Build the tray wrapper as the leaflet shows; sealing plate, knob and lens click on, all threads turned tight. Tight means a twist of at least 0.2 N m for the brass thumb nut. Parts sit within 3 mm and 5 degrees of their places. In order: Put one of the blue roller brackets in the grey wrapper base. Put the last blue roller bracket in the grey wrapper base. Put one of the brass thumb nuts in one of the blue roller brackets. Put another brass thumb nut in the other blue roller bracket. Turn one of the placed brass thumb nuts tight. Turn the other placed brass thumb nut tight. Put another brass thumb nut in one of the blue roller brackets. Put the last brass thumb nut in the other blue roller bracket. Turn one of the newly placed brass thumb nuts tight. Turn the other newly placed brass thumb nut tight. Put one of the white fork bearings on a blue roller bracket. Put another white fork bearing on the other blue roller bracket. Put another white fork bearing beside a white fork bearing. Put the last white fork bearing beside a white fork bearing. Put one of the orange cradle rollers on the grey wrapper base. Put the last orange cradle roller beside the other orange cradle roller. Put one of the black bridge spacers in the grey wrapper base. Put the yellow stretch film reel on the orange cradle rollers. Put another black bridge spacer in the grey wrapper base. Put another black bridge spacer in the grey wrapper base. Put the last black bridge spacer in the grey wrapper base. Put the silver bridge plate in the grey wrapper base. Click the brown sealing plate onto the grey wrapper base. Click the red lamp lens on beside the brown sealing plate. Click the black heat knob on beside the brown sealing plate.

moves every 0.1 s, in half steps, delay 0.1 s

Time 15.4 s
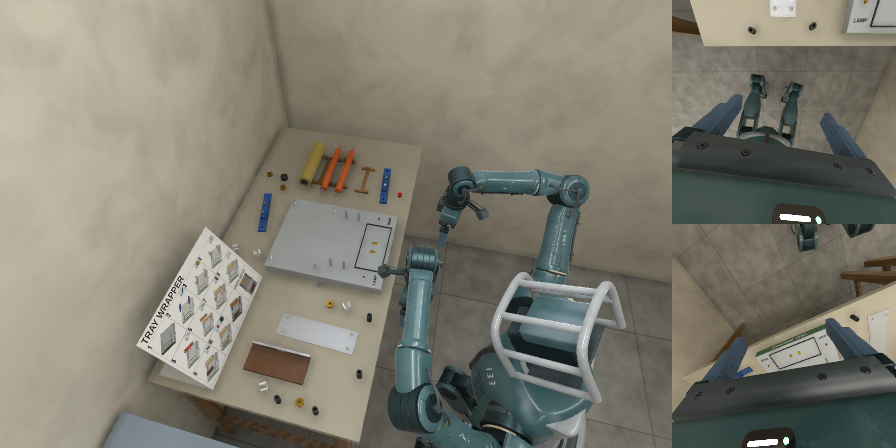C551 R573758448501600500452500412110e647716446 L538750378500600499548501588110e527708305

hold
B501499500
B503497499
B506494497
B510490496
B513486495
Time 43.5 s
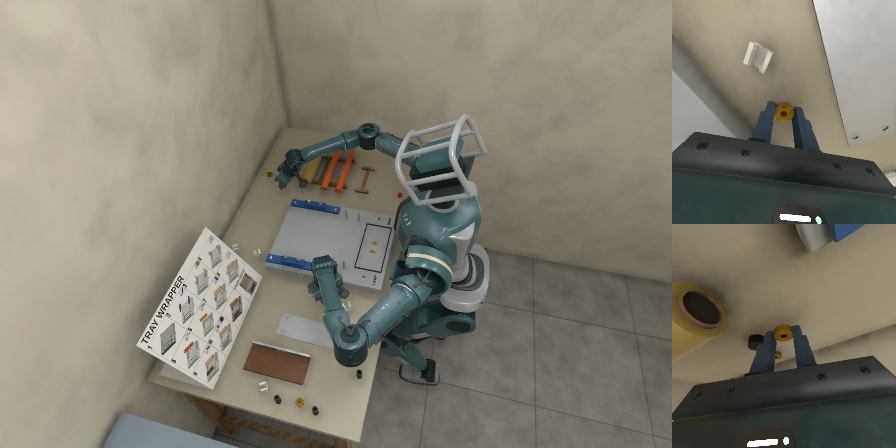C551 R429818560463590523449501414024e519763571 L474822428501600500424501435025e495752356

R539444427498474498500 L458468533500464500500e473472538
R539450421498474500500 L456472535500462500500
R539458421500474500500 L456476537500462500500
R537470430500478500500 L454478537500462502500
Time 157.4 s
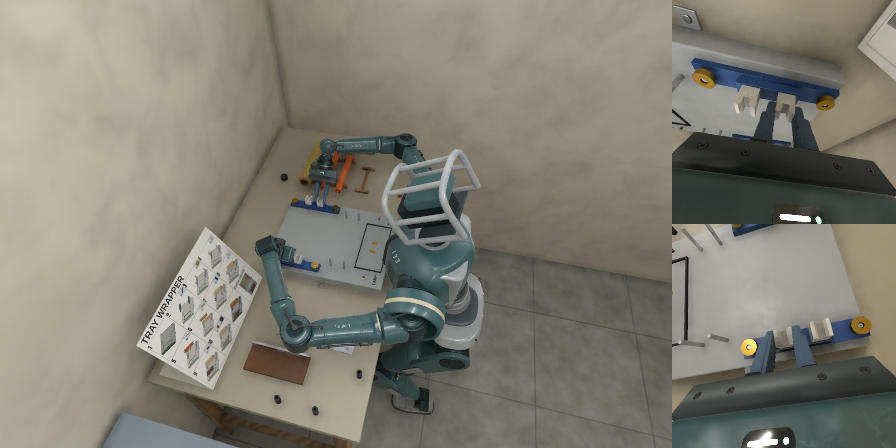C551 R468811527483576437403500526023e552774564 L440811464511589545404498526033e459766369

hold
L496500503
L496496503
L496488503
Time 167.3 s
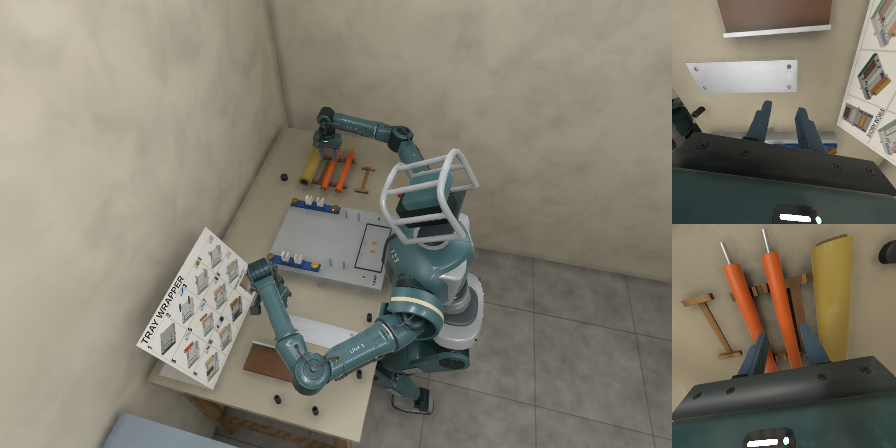C551 R478808589500600499403501526044e547765563 L442793397509599507417504556034e474753332

R503506524 L502508416503512495500
L501508441502510498500
L501506463
R500502500 L501504484
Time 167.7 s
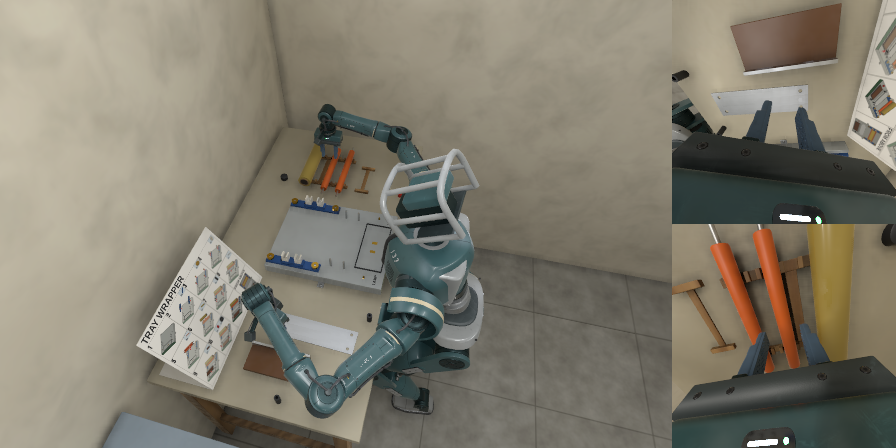C551 R478809591500600500403501526044e546765563 L442795386511599508421504561034e481756324

hold
hold
R500500500
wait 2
R502522500
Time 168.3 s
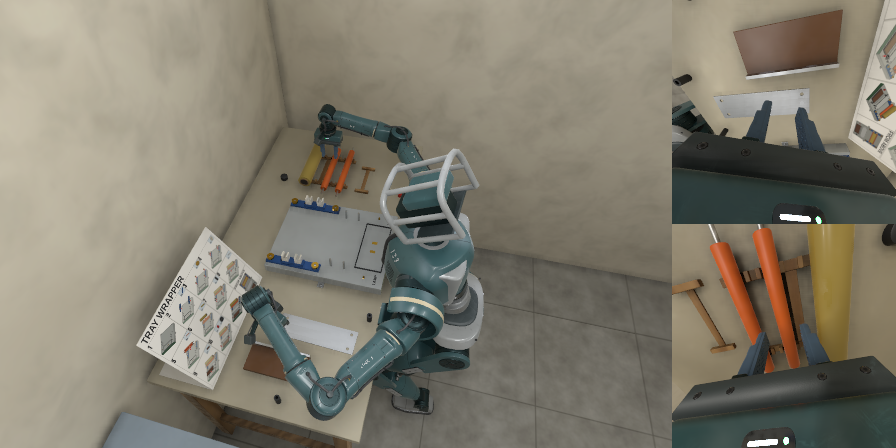C551 R478809591500600500403501526044e547765563 L442795386511599507421504561034e481756324

R504546499
R504566501502500500500
R502576502
R502570500
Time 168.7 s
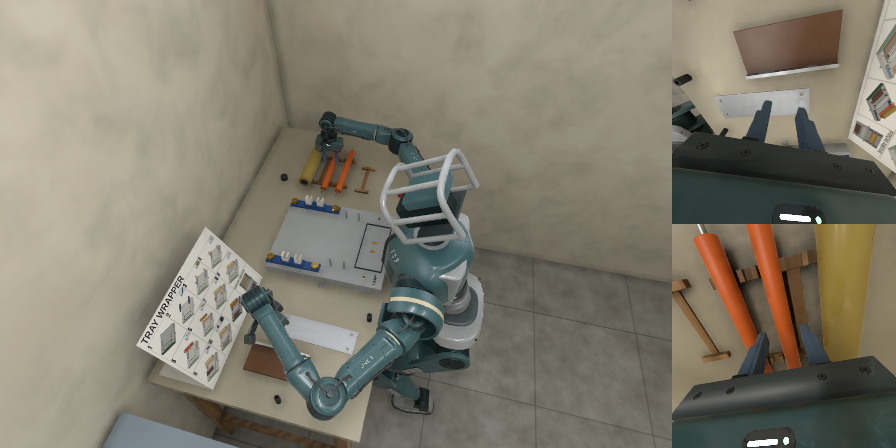C551 R479823591501600501403501526044e548769564 L442795386511599507421504561034e481756324

R500554500500500500474
R500532500
R500518500
hold
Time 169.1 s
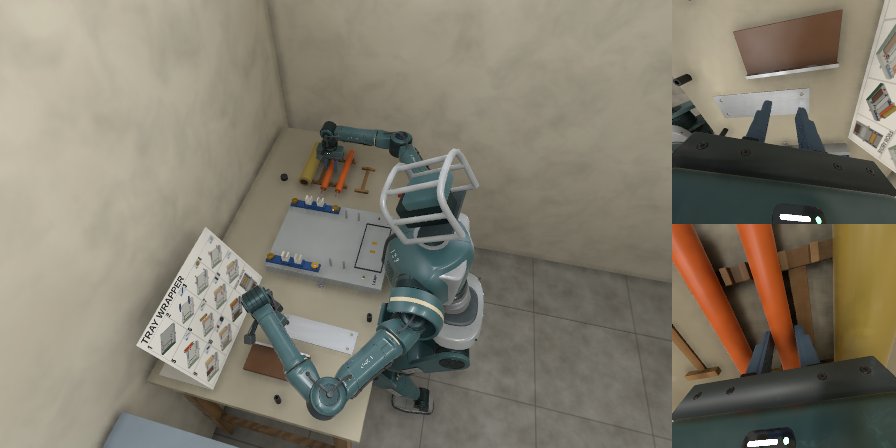C551 R479829591500600501403500526027e548771563 L442795385511599507421504561034e481756324

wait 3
R500500500
R500490500
R500468500
R499444496
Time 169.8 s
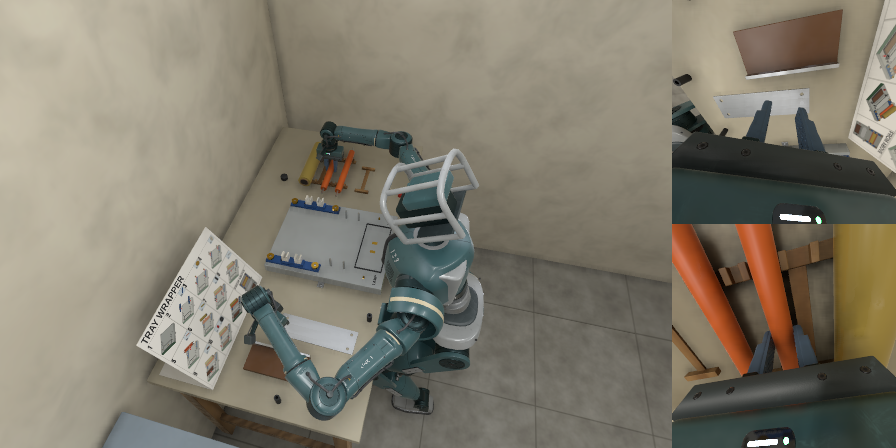C551 R479827591501600501403501526027e549771564 L442795386511599507421504561034e481756324

R493424477
R484418452
R476426427
R470440412
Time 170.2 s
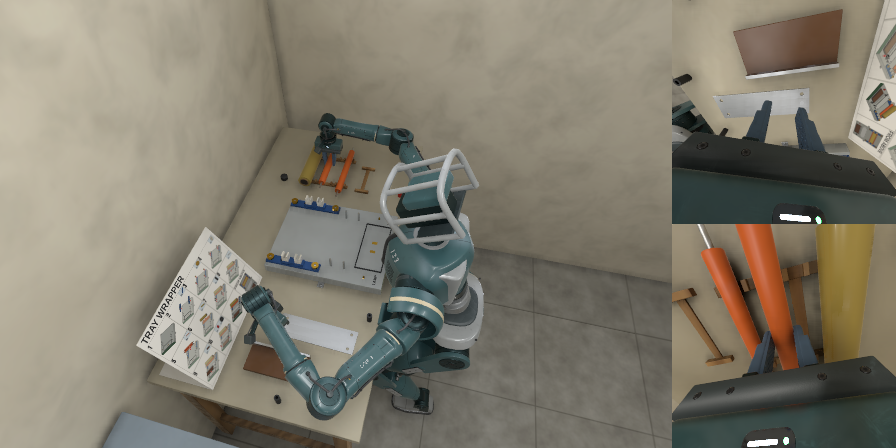C551 R476813584500600501403500526027e548767563 L442795386511599507421504561034e481756324

R469454404e478482494
R468462398498500500500
R467470396
R465476395
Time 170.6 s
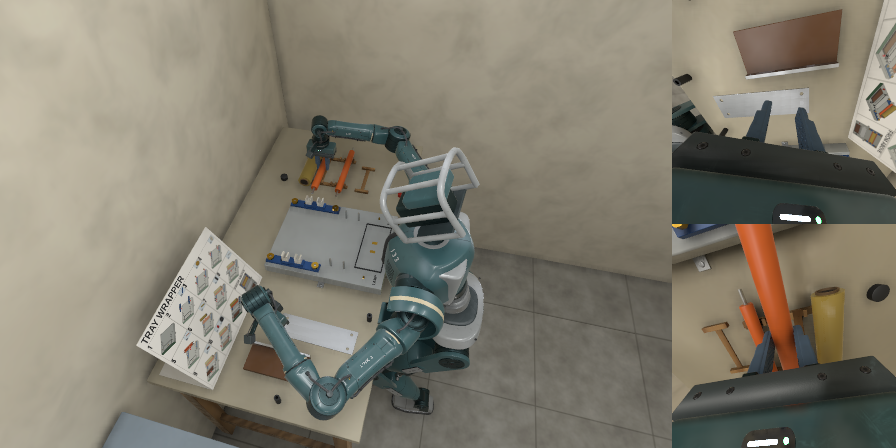C551 R469802560500600501403500526027e542764562 L442795386511599507421504561034e481756323

R465480395
R467484392498498500500
R467490394
R465494395e446492472
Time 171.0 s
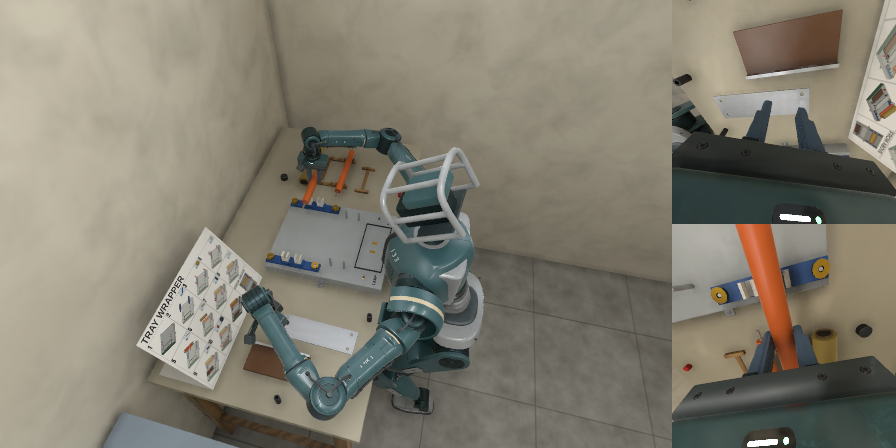C551 R462799540500600500403500525027e531763558 L442795386511599507421504561034e481756323

R465498393498500500500e445490468
R465502393 Le502496500
R465508395
R468514398
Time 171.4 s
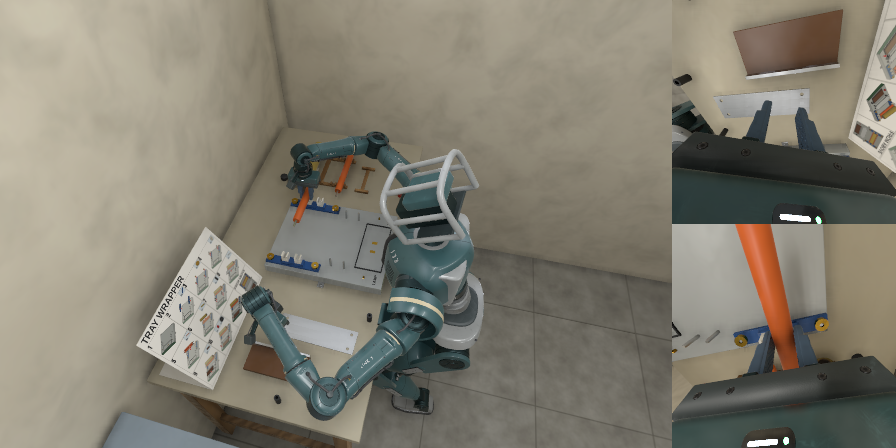C551 R455799517500600500403500526027e518761549 L442795386511599507421504561034e481755323

R472520412
R476520427
R484516452498500500500
R493510473
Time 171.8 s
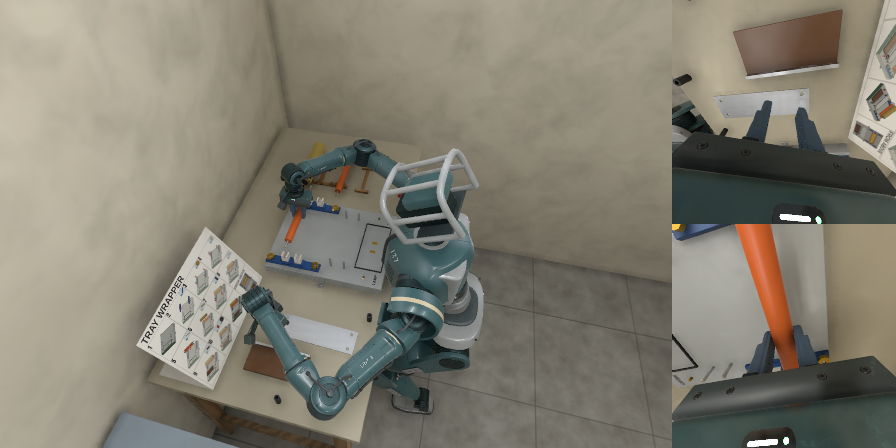C551 R449804499500600500403500525027e509763541 L442795386511599507421504561034e482755323

hold
hold
R498498500
hold
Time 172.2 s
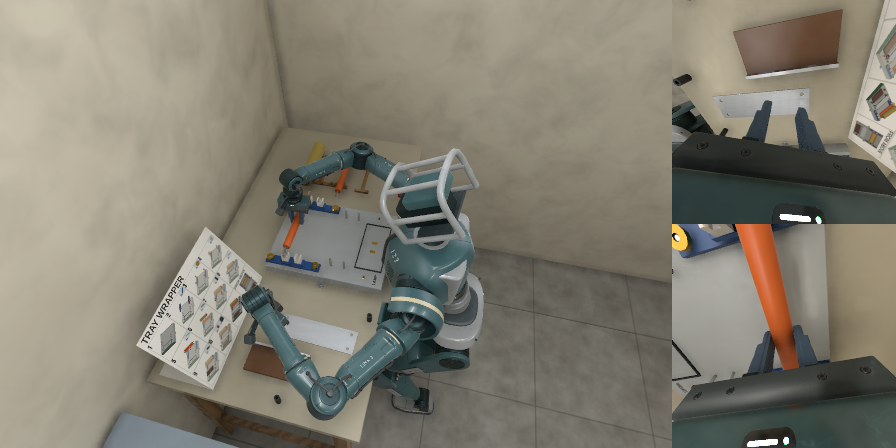C551 R448805498500600499403500526027e509763541 L442795386511599507421504561034e482755323

R500498500
hold
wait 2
R498508502502502500500
R497518505504502499500
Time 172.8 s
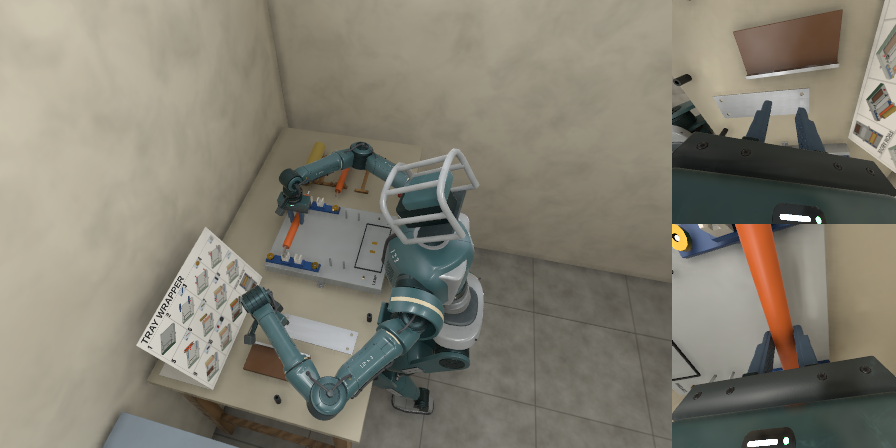C551 R448806498500600500403500526027e509763541 L442795386511599507421504561034e482755323

R498520502
R500516500
R500514500
R500516502
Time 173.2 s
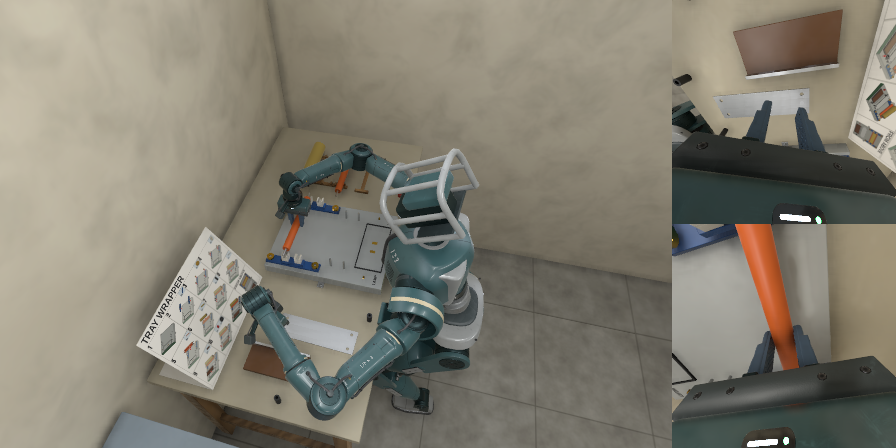C551 R448809498500600501403500526027e509765541 L442795386511599507421504561034e482755323

R500514502
R500512500
R500510498
R500510500
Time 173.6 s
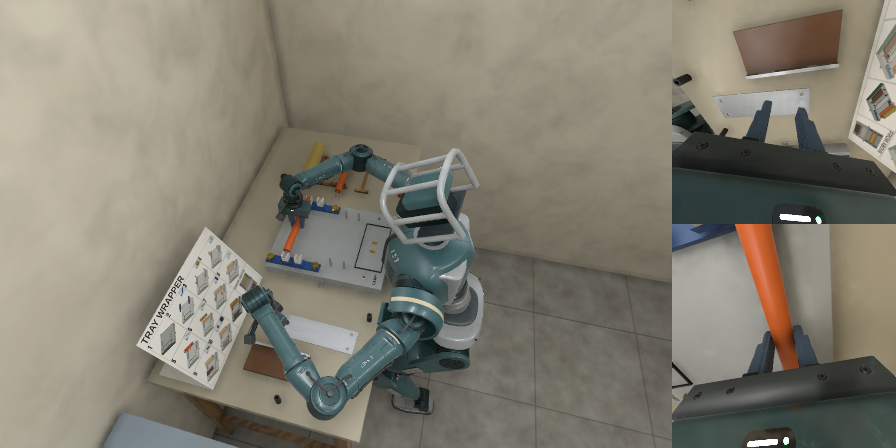C551 R448812498500600501404500526027e509766541 L442795386511599507421504561034e482755323

R500506500
hold
hold
R500500500500500500510
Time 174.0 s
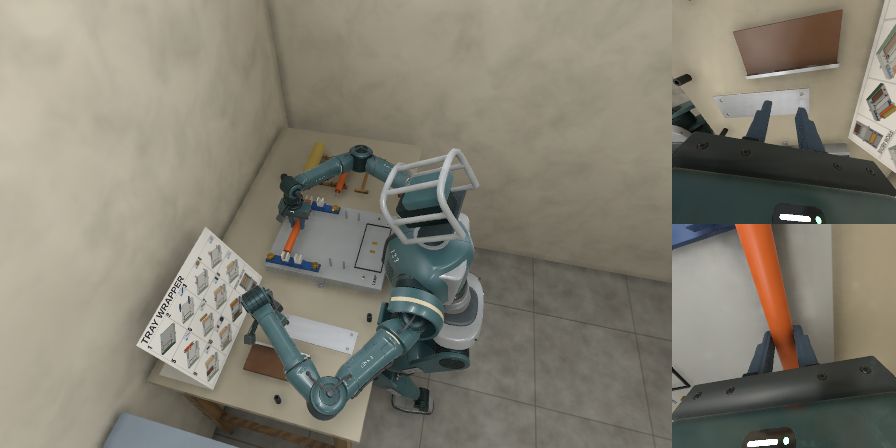C551 R448813498500600501403500526027e509767541 L442795386511599507421504561034e482755323

hold
R500496500
R500488500
R500468500
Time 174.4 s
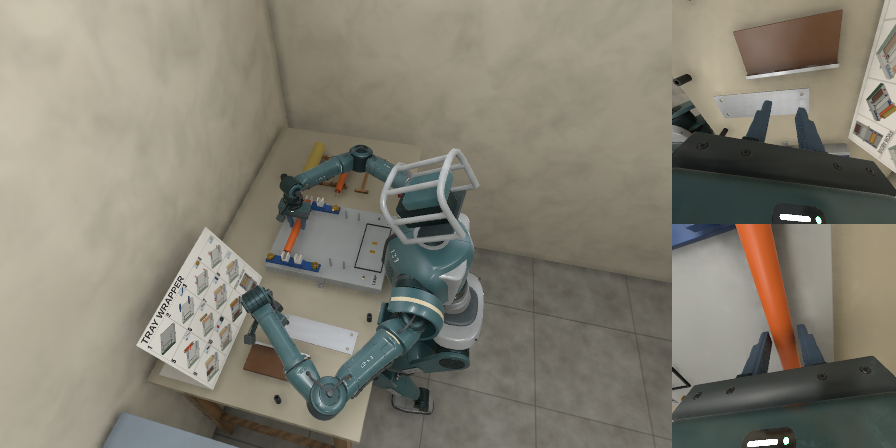C551 R448811498500600501403500526037e509766541 L442795386511599507421504561034e482755323

R503450504500500500507
R510446518
R520456539
R533470565
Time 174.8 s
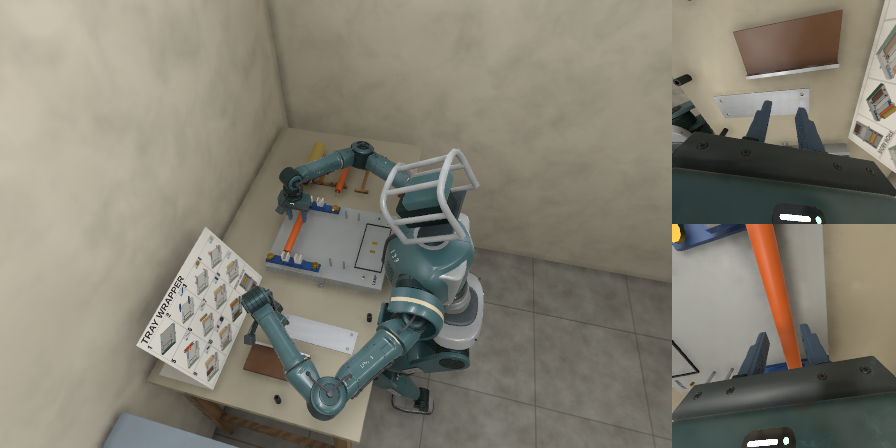C551 R451801504500600501404499526044e511762543 L442795386511599507421504561034e482755323

R543482585
R550490598
R552498600
R552504600
